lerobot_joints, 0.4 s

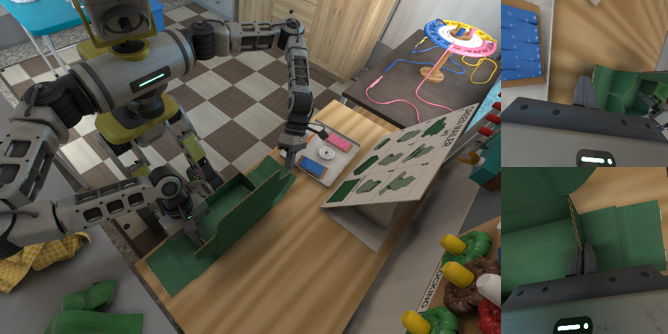R joints 88 45 -100 120 -123 76 -98, 451 -152 18, 43 -1 -90, -2 -100 0, 3. L joints 89 64 -101 110 92 -41 49, 482 185 36, 37 -50 -79, -2 -85 53, 0. Torso joints 270. Base. Camera 676 -243 687, -36 44 -82, 72 69 6
{"right_j1.pos": 88.3, "right_j2.pos": 45.2, "right_j3.pos": -100.2, "right_j4.pos": 120.3, "right_j5.pos": -122.6, "right_j6.pos": 76.2, "right_j7.pos": -98.0, "right_grip.pos": 3, "left_j1.pos": 89.0, "left_j2.pos": 63.5, "left_j3.pos": -101.2, "left_j4.pos": 109.9, "left_j5.pos": 91.6, "left_j6.pos": -41.1, "left_j7.pos": 48.7, "left_grip.pos": 0, "t1.pos": 270.0, "forward.pos": 0.0, "left.pos": 0.0, "turn_left.pos": 0.0}

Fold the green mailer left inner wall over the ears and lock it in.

{"right_j1.pos": 86.8, "right_j2.pos": 44.7, "right_j3.pos": -101.2, "right_j4.pos": 119.0, "right_j5.pos": -123.9, "right_j6.pos": 74.8, "right_j7.pos": -97.9, "right_grip.pos": 3, "left_j1.pos": 83.3, "left_j2.pos": 62.7, "left_j3.pos": -99.4, "left_j4.pos": 109.3, "left_j5.pos": 97.0, "left_j6.pos": -31.9, "left_j7.pos": 46.9, "left_grip.pos": 0, "t1.pos": 269.0, "forward.pos": 0.0, "left.pos": 0.2, "turn_left.pos": 0.1}
